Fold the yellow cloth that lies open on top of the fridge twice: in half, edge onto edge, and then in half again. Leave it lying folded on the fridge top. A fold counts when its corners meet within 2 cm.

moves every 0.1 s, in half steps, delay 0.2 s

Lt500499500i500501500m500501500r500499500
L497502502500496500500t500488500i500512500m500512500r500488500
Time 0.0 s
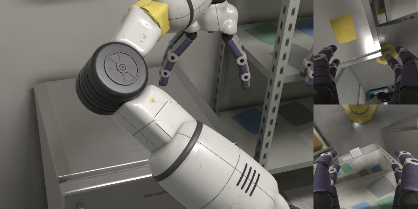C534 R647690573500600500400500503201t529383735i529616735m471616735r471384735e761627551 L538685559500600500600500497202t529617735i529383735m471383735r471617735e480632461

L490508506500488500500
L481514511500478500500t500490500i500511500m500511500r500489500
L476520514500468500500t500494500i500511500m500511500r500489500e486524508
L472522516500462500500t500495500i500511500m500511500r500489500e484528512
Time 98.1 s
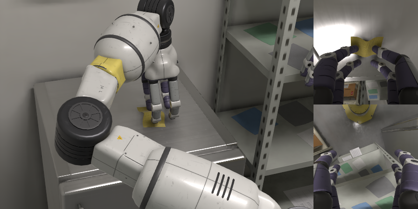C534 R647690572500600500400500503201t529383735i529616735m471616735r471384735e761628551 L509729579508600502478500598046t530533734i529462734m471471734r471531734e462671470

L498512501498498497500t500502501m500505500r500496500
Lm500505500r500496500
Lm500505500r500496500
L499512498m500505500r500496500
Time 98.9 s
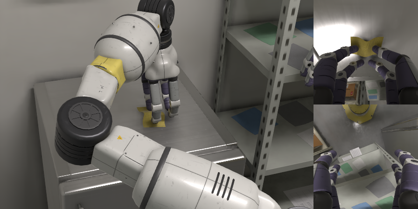C534 R647690572500600500400500503201t529383735i529616735m471616735r471384735e761628551 L509729579508600502478500598047t530534734i529462733m471483734r471521734e462671470

L499514498m500505500r500496500
Lm500505500r500496500
Lm500505500r500496500
L497512499m500505500r500496500
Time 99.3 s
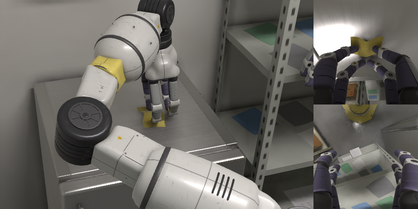C534 R647690572500600500400500503201t529383735i529616735m471616735r471384735e761628551 L509729579508600502478500598047t530535734i529462733m471489735r471517734e462671470

Lm500504500r500495500
Lr500495500
Lr500494499
L500514500r500493499
Lr500492499
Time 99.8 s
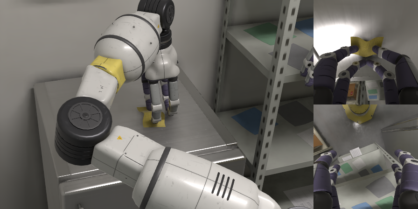C534 R647690572500600500400500503201t529383735i529616735m471616735r471384735e761628551 L509729579508600502478500598047t530534734i529462733m471491736r471514736e462671470

hold
L497512499t500498500i500503500m500510496r500492496
Lt500491498i500513497m500520491r500482491
Lt500484496i500523494m500530485r500473486
L499512498t500484495i500524493m500531484r500470485
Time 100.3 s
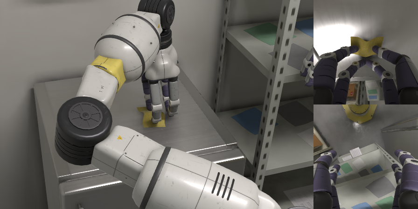C534 R647690572500600500400500503201t529383735i529616735m471616735r471384735e761628551 L509729579508600502478500598046t530534734i529462733m471490737r471511736e462671470

Lt500489497i500517495m500531484r500468485
Lt500493498r500466484
Li500505499
Lt500496499i500505499
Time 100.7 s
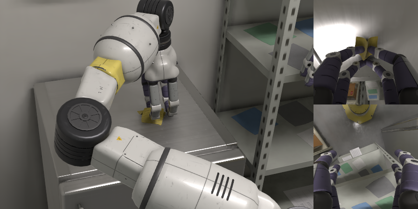C534 R647690572500600500400500503201t529383735i529616735m471616735r471384735e761628551 L509730579509600502478500597005t530517729i529486727m471492736r471511735e462672469

hold
L500502500t500496499
L500492500t500495499i500506498
L500480500
L500466500
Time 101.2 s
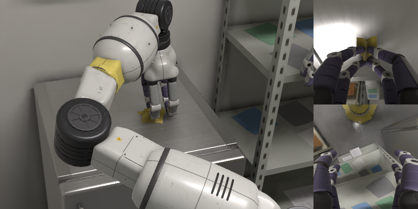C534 R647690573500600500400500503201t529383735i529616735m471616735r471384735e761628551 L509729579510600502478501597003t530516729i529487727m471492736r471510736e462672469

L500460500505500501500t500495498i500507498
L500456504515500505500
L500456507524500509500
L498458513530498512500t500494498
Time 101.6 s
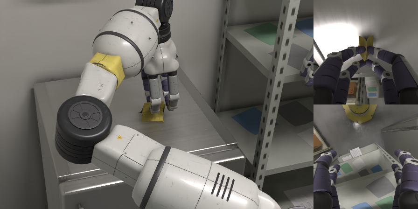C534 R647690573500600500400500503201t529383735i529616735m471616735r471384735e761628551 L509723579509599504477498597002t530515730i529487728m471491736r471510736e463670469

L497470518535498512500
L496486521538498513500e481514448
L495502524537498511500i500507497
L495508524538498513500
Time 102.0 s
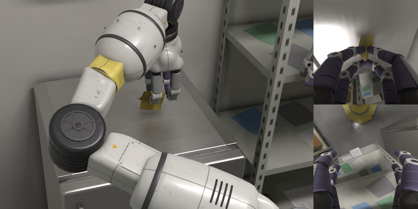C534 R647690573500600500400500503201t529383735i529616735m471616735r471384735e761628551 L508715583500597526478475594002t530515730i529488728m471491736r471510736e460671462

L495512524538500513500
L496514521538500513500
L497516518536500509500
L498518513531500510500
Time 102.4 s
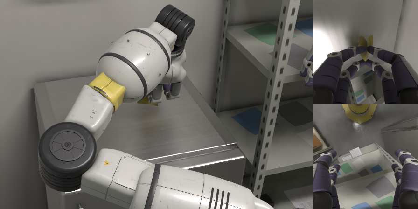C534 R647690573500600500400500503201t529383735i529616735m471616735r471384735e761628551 L507716590490586550480450584002t530516730i529488728m471491736r471510736e456676453

L500514507522500506500
L501506502511500503500
hold
hold
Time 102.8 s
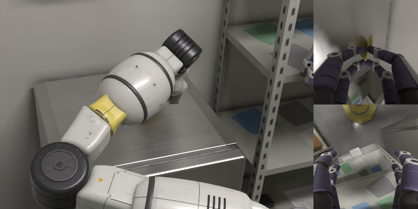C534 R647690573500600500400500503201t529383735i529616735m471616735r471384735e761628551 L506718593485575565483433573002t530516730i529488728m471491736r471510736e453684445

hold
hold
hold
L500502500513500502500
L499502498524500505500
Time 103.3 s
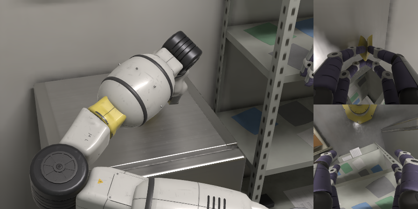C534 R647690573500600500400500503201t529383735i529616735m471616735r471384735e761628551 L506718593485574565484433573002t530516730i529488728m471491736r471510736e453684444

L499506491532500507500
L502510487536500506500
L505514481536502506500
L507516480529502506500
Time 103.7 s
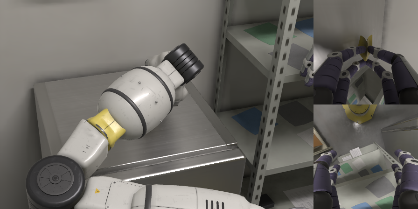C534 R647690573500600500400500503201t529383735i529616735m471616735r471384735e761628551 L506718593483565574485424563002t530516731i529488728m471491736r471510736e451690438

L505512485518502503500
hold
hold
hold
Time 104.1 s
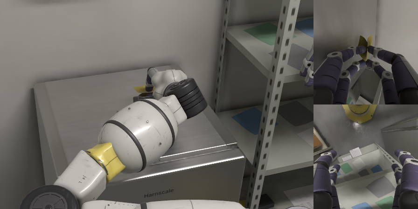C534 R647690572500600500400500503201t529383735i529616735m471616735r471384735e761628551 L507720590480547586489412546002t530516731i529488728m471491736r471510736e450700427

hold
hold
hold
hold
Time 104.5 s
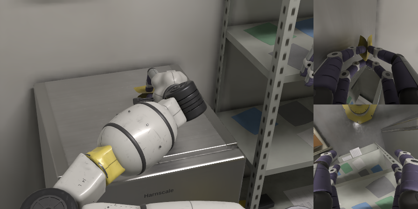C534 R647690573500600500400500503201t529383735i529616735m471616735r471384735e761628551 L507720590481547586489412546002t530516731i529488728m471491736r471510736e450700427

L502504492498500501500
L503510482496500500500
L505514474492500498500
L504516472487500498500
L506514471482500497500
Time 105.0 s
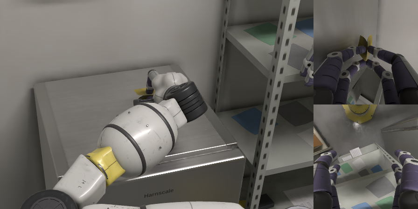C534 R647690573500600500400500503201t529383735i529616735m471616735r471384735e761628551 L507721587481549585489413548002t530516731i529488728m471491736r471510736e450700426

L507512473478500494500
L507508473474500495500
L506508475471498494500
L507506480471498494500e504460535
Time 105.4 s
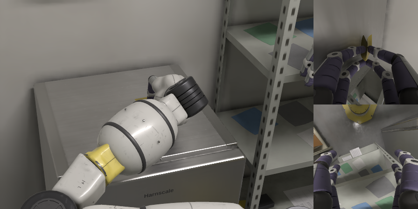C534 R647690573500600500400500503201t529383735i529616735m471616735r471384735e761628551 L508725581483560578487420558002t530516730i529488728m471491736r471510736e450700425

L504506484474500495500e505464532
L501502490
L501502497493500500500
hold
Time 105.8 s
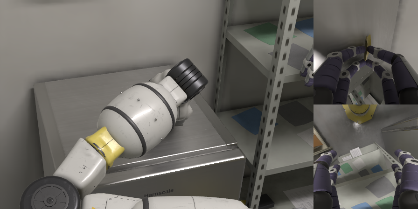C534 R647690573500600500400500503201t529383735i529616735m471616735r471384735e761628551 L510727576486573567484432571002t530516730i529488728m471491736r471510736e450695430

hold
hold
L499498498497500499500m500530484r500468484
L501498497492500498500t500496499i500503500m500519489r500479489
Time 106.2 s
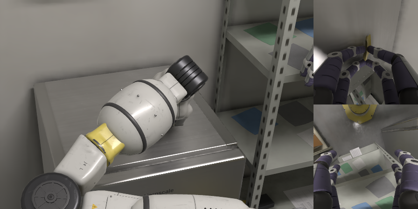C534 R647690573500600500400500503201t529383735i529616735m471616735r471384735e761628551 L510727576485574565484433572002t530516730i529488728m471491736r471510736e450693432

L501496497486500496500t500501502i500497504m500501495r500497495
L501498497479498496500t500504504i500493507m500490499r500509499
L501496497476500495500t500505504i500493506m500490500r500510500
L502496496475500496500t500503502m500492501
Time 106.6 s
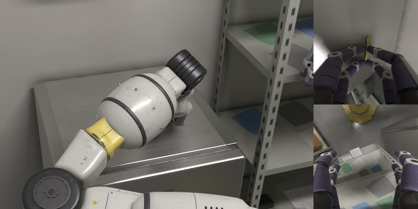C534 R647690573500600500400500503201t529383735i529616735m471616735r471384735e761628551 L510727575487579560482438577004t530516732i529486730m471489734r471511734e451692434

L501496497482500497500i500499500
hold
hold
hold
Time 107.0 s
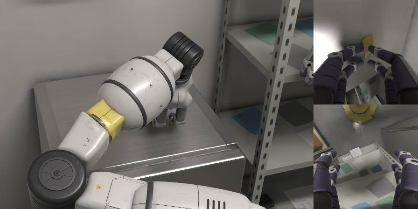C534 R647690573500600500400500503201t529383735i529616735m471616735r471384735e761628551 L510726574490587548481451585014t530520735i529480735m471480735r471520735e452686441

L500500500
hold
L499500498t500507500i500493500m500493500r500507500
L500500496490500499500t500509500i500491500m500491500r500509500
L500500493479500496500
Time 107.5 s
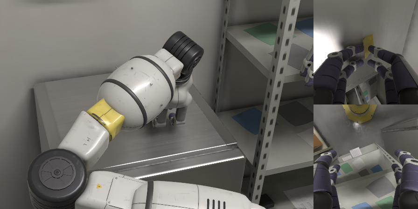C534 R647690573500600500400500503201t529383735i529616735m471616735r471384735e761628551 L510726574489587548481450585014t530520735i529480734m471480735r471520735e452685442

L501500495470500492500
L502502492465498493500
L502502492464500494500e521456560
L502502492466500494500
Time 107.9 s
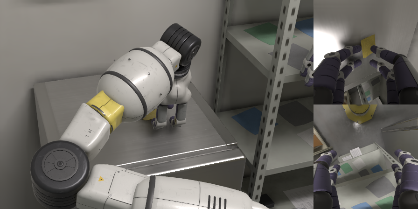C534 R647690573500600500400500503201t529383735i529616735m471616735r471384735e761628551 L510727572492592538480461590031t530529735i529472734m471472735r471528735e454682446

hold
L502502499493498500500
L500500500
hold
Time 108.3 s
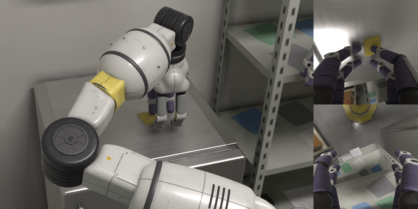C534 R647690573500600500400500503201t529383735i529616735m471616735r471384735e761628551 L511727570497598517478482596032t530529735i529472734m471471735r471529735e457675456

hold
hold
hold
L502496499498500501500t500502500i500498500m500498500r500502500
L502492499497500499500t500514500i500486500m500486500r500514500
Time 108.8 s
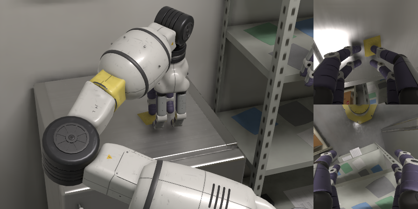C534 R647690573500600500400500503201t529383735i529616735m471616735r471384735e761628551 L511727570496598517478483596032t530529735i529472734m471471735r471529735e457675457

L501484502495500499500t500526500i500474500m500474500r500526500
L500476500495500499500t500530500i500469500m500469500r500531500
L499466503492500498500
L498456501490500499500
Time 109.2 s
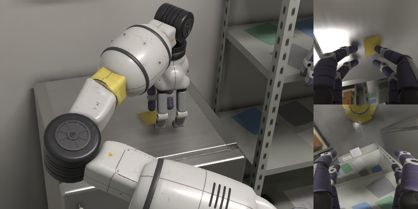C534 R647690573500600500400500503201t529383735i529616735m471616735r471384735e761628551 L511726569497599515478484596058t530542735i529459735m471459735r471541735e458674458

L491448501487500498500
L483442498487500498500e519464524
L476440498487500498500
L470442497488500500500
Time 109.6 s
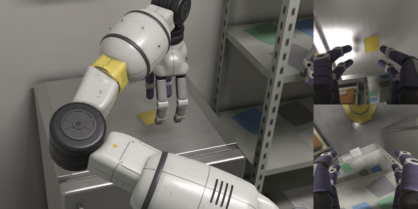C534 R647690573500600500400500503201t529383735i529616735m471616735r471384735e761628551 L510716569499600508478492597099t530562735i529438734m471438735r471562735e460670462

L476454498493500500500
L481468499496500500500
L490484499
hold
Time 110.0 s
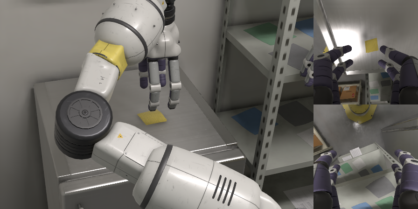C534 R647690573500600500400500503201t529383735i529616735m471616735r471384735e761628551 L505705568501600501478499597099t530562735i529438734m471437735r471563735e463664466

L500502500499500503500
hold
hold
hold
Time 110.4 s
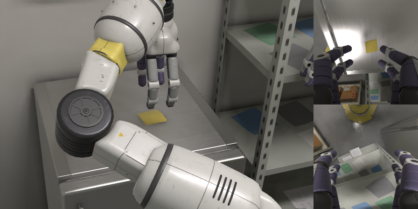C534 R647690573500600500400500503201t529383735i529616735m471616735r471384735e761628551 L504704568500600500478500598099t530562735i529438734m471437735r471563735e464664466

hold
hold
hold
hold
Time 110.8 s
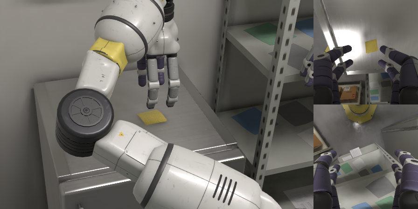C534 R647690573500600500400500503201t529383735i529616735m471616735r471384735e761628551 L504704568500600500478500598099t530562735i529438734m471437735r471563735e464663466

hold
hold
hold
hold
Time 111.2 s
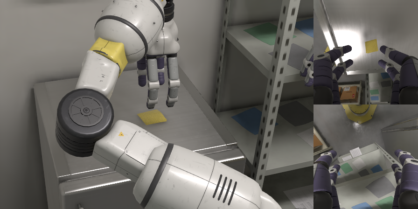C534 R647690573500600500400500503201t529383735i529616735m471616735r471384735e761628551 L504704568500600500478500598099t530562735i529438734m471437735r471563735e464663466

done
